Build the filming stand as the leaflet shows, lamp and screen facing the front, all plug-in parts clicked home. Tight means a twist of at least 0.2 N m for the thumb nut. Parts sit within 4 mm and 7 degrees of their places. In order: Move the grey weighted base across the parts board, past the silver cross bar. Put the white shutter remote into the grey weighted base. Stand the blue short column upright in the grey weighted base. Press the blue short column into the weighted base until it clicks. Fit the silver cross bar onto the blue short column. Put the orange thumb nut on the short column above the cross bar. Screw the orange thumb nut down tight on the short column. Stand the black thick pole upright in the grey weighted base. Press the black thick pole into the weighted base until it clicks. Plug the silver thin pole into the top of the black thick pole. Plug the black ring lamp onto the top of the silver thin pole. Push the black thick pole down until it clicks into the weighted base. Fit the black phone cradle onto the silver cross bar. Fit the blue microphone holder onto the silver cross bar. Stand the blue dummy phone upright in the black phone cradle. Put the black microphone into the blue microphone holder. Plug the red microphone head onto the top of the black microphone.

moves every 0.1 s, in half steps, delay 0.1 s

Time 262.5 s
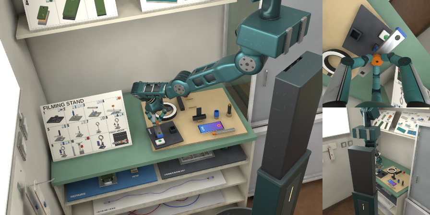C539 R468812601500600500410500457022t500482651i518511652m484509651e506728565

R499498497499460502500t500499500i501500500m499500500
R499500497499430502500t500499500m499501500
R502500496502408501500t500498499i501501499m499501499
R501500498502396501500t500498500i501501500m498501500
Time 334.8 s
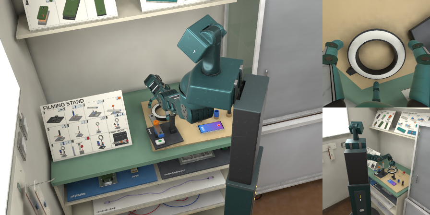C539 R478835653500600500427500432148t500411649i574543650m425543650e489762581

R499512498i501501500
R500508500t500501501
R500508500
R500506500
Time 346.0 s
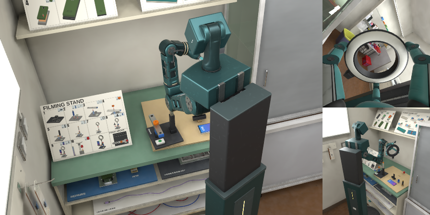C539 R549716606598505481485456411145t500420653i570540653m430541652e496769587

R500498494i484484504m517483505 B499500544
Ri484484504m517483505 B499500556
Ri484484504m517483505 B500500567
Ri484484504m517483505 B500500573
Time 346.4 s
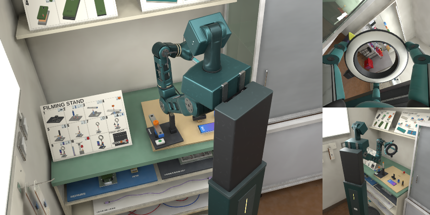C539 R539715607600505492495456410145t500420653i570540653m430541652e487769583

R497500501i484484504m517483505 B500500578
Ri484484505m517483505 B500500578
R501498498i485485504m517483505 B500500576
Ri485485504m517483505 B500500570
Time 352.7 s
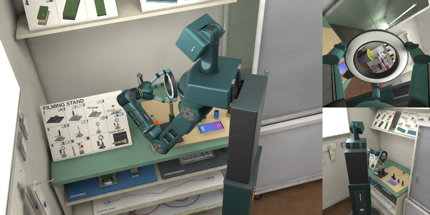C539 R488760608594501534530450419145t500420653i570540653m429541652e480792542

R503514500i486484504m517482505
R501516502i486484504m517482505
R501516502497500500500i486484504m517482505
R502514499498500501500t499514503i486483504m517482505
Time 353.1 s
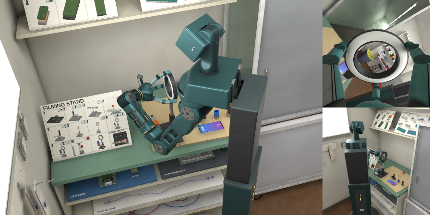C539 R488762608594500534530450419145t500420653i570540652m429541652e481793541

R503516500t499516503i485483505m517482505
R503518500498500501500i484482505m516483504
R503516500i481481506m515484504
R501514502i478479507m514486504
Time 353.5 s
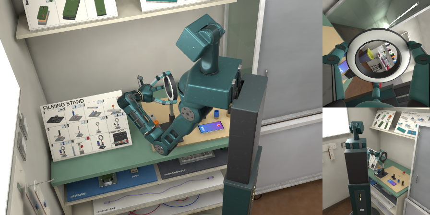C539 R488764607594501534530449419144t500423654i574543651m432539653e481793541

R501512502i476478507m513487504
Rt500511502i475478507m512488503
Ri475477507m512488503
Ri475477507m512489503
Rt501510502i474477507m512489503
R501508502t501510502i474477507m512489503
R501502502t501509502i474477507m512490503
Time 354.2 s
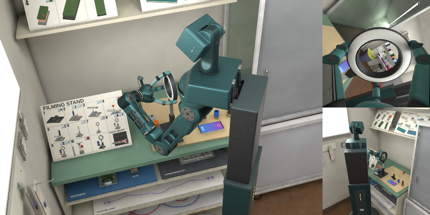C539 R488764607594502534530449419143t500424654i576544650m433538654e481793541

R501498502502500499500t501509502i474477507m513490503
R502494499t501509502i474477507m513490503
R502492499t501509502i475478507m513490504
R502492499502500499500t501509502i475478507m514490504
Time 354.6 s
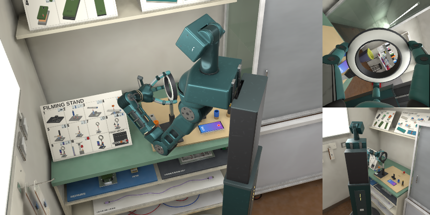C539 R488764608594501534530449419144t500423654i574543651m432539653e481793541

Rt501510502i475478507m514490504
Rt501510502i476478507m515490504
Rt501510502i476479507m515490504
R502494499502500499500t501510502i476479506
Rt501505502i487488505m509495503
Rt500501500i499499500m501499500
Rt500499500i501501500m499500500
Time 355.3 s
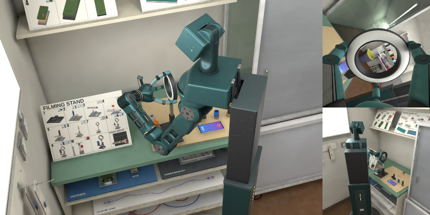C539 R488763608594501534530449419145t500422654i573542651m431540653e481793541

Rt500499500i502501500
R502496499t500499501i502501500m500500501
Rt500499501i503501499m500500501
Rt500497499m497501499
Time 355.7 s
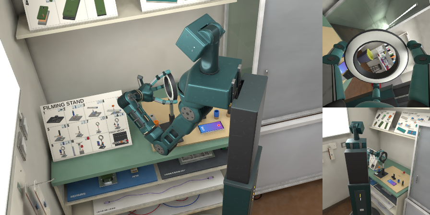C539 R488762608594500534530449419148t500417653i575543651m428542652e481793541

Rt500496498i501500499m497502498
Rt500496498i499500500m497502498
Rt500498499m499501500
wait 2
R500498500
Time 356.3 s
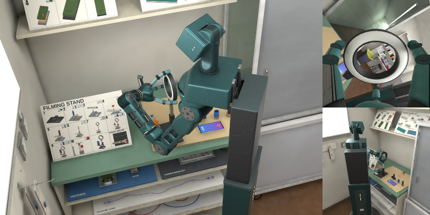C539 R488762608594500534530449419148t500413651i576544650m424544651e481793541

hold
hold
hold
R493500498
R485500495
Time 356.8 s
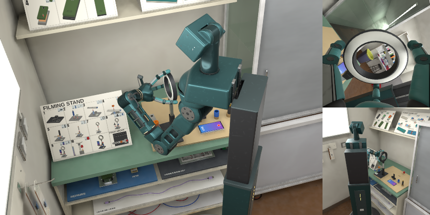C539 R488762608594500534530449419148t500413651i576544650m425544652e481793541

R477500491
R472500489
R474500491
R481500493
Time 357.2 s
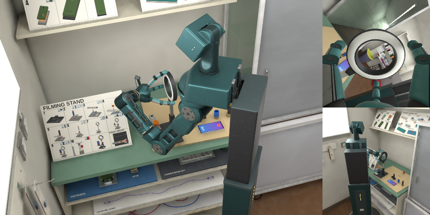C539 R484762606594500534530449419148t500413651i576544650m425544652e479792541

hold
hold
R500498500
hold
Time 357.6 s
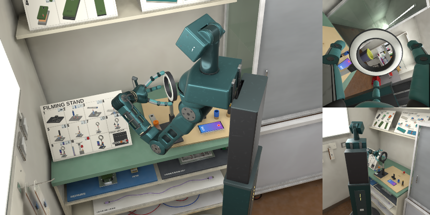C539 R482762605594500534530449419148t500413651i576544650m425544652e477791540

hold
hold
R504502502
R508502503
R514502504
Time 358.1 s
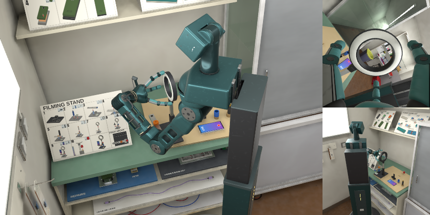C539 R482762605594500534530449419148t500413651i576544650m425544652e477791540

R518500506
R522500507
R522502507502500499500
R516502507
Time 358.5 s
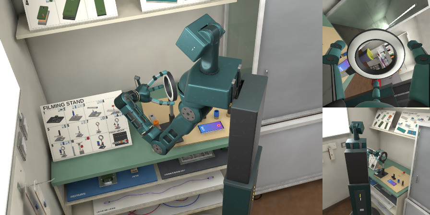C539 R485762606594500534530449419148t500413651i576544650m425544652e479792541

R511500504
R505500503
hold
R500500500
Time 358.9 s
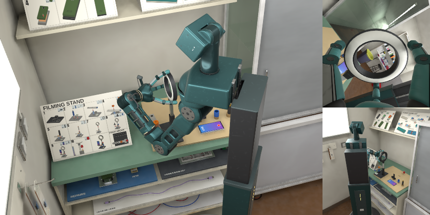C539 R488763607594500534530450419148t500413651i576544650m425544652e481793541

Rt500505501i499499501m505497501
Rt500507501i494496502m507496501
Ri491495502
Rt500502501i497498501m501499501
Rt500511504i491495504m514492505
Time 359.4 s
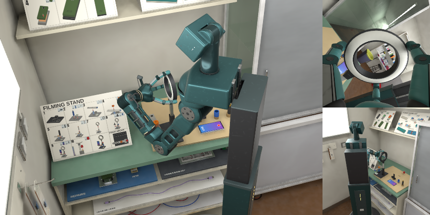C539 R488763608594500534530450419148t500418652i571541652m429541652e481793541

Rt500522505i478487506m528483506
Rt500529505i466481506m539478504
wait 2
R500502500t500528504
R500504500
R500508500500500503500
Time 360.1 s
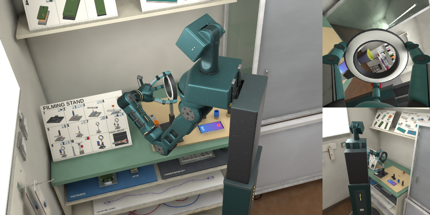C539 R488763607594500535530450419144t500420653i570541653m431540653e481793540

R500512500
R501516502
R500522503497502503500
R500526503
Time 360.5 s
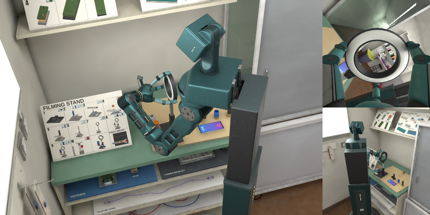C539 R488763607594500535530450419144t500421653i572541652m432539654e481793540

R500526503497500503500
R500526503497500503500
R500524503
hold
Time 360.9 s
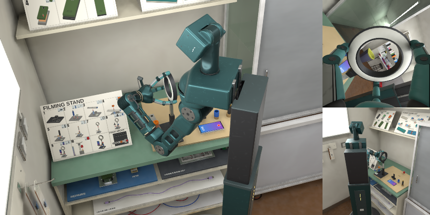C539 R488765607594502534531450419142t500425654i578545649m437536655e482793540

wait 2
R500516503
R500512503
R500506503499500498500
R500500503500500497500
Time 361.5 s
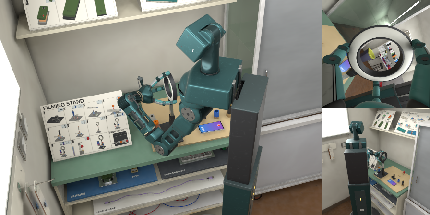C539 R488765607594503534531450419141t500426655i579546649m438536655e481793540

R500494503
R501488502502500496500t500522503i460477509
R500486500
R500484500i462478509m532481502
